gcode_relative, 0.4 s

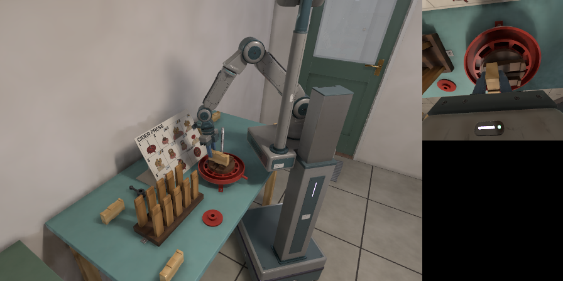R 66 442 146, -14 -15 -98, 70 -71 1, 26. Base. Camera -982 698 894, 83 -20 -53, -22 -97 1

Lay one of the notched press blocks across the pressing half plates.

G91 G1 X0.6 Y-0.1 Z-10.5 A0.0 B0.0 C0.0 S0.0
